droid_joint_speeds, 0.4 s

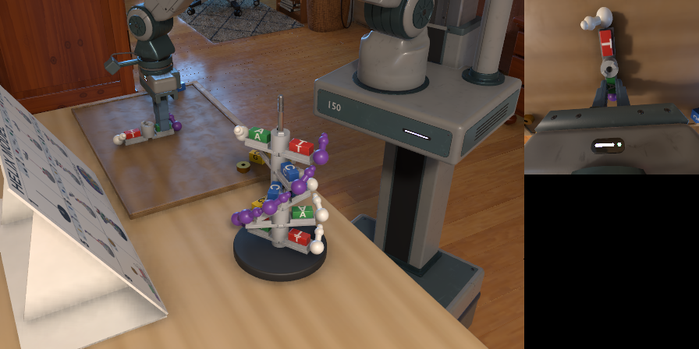R joints 6 51 -47 106 50 47 -59, 443 -322 35, 0 0 -100, -36 -93 0, 14. Torso joints 490. Camera 1116 574 598, -63 -57 -54, -67 75 -1

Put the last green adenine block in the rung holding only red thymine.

[0.00, 0.00, 0.00, 0.00, 0.00, 0.00, 0.00, 0.77, 0.000]
